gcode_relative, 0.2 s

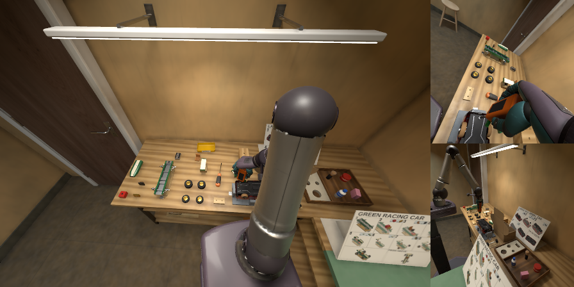R 390 -55 256, -1 -2 -100, 53 85 -2, 36, tips 18 21 124, 20 72 125, 3 71 125, -13 70 121, -28 67 109. Base. Camera 19 142 926, 67 -10 -73, -15 -99 0

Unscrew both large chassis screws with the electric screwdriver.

G91 G1 X-0.7 Y-2.7 Z13.7 A0.0 B0.0 C0.0 S20.9
